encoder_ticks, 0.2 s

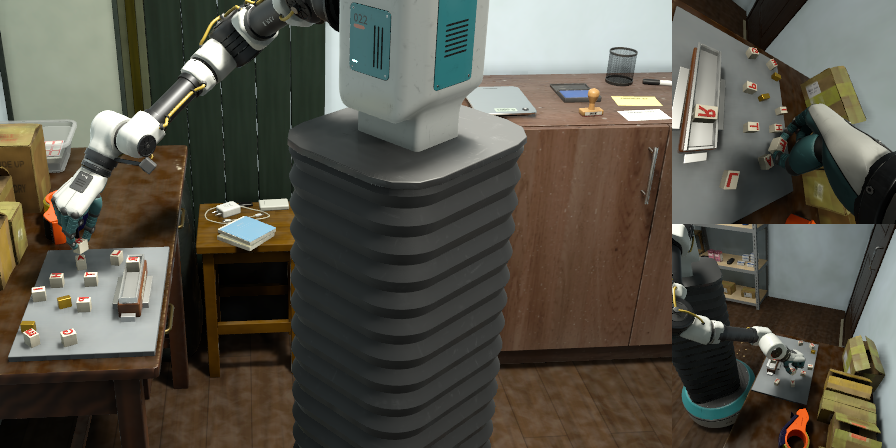R joints -30 60 96 55 -25 -13, 330 -521 838, 5 -17 -98, 96 30 0, 8, tips 15 32 124, 15 65 125, 7 45 63, -10 43 56, -22 42 51. Torso joints 449. Base. Camera 1103 974 1712, -62 -63 -46, -72 70 1
1707,2733,3138,2674,1765,1899,8,15,32,124,15,65,125,7,45,63,-10,43,56,-22,42,51,449,0,0,2048

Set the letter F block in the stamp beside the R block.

1663,2713,3183,2439,1754,2186,0,18,55,116,19,41,116,7,46,63,-11,43,56,-22,42,51,449,0,0,2048
